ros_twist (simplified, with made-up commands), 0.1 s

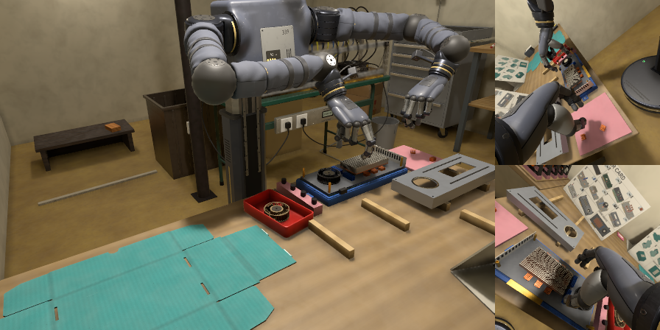R 465 -17 100, -1 0 -100, 100 8 -1, 70, tips 15 4 124, 24 89 125, 6 89 125, -10 40 66, -22 39 59. L 460 235 115, -1 0 -100, 2 100 0, 21, tips 15 -29 124, 24 -65 125, 7 -64 125, -10 -40 66, -22 -39 60. Base. Camera 1061 -686 468, -78 46 -43, 53 85 -4

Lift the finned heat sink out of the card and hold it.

right_twist: {linear: {x: 0.004, y: 0.127, z: 0.002}, angular: {x: -0.05, y: 0.00, z: -0.25}}
right_gripper: {position: 0.070}
right_thumb: {thumb_x: 0.000, thumb_y: 0.000, thumb_z: 0.000}
right_index: {index_x: 0.000, index_y: 0.000, index_z: 0.000}
right_middle: {middle_x: 0.000, middle_y: 0.000, middle_z: 0.000}
right_ring: {ring_x: 0.000, ring_y: 0.000, ring_z: 0.000}
right_little: {little_x: 0.000, little_y: 0.000, little_z: 0.000}
left_twist: {linear: {x: 0.000, y: 0.000, z: 0.000}, angular: {x: 0.00, y: 0.00, z: 0.00}}
left_gripper: {position: 0.021}
left_thumb: {thumb_x: 0.000, thumb_y: 0.000, thumb_z: 0.000}
left_index: {index_x: 0.000, index_y: 0.000, index_z: 0.000}
left_middle: {middle_x: 0.000, middle_y: 0.000, middle_z: 0.000}
left_ring: {ring_x: 0.000, ring_y: 0.000, ring_z: 0.000}
left_little: {little_x: 0.000, little_y: 0.000, little_z: 0.000}
cmd_vel: {linear: {x: 0.000, y: 0.000}, angular: {z: 0.00}}
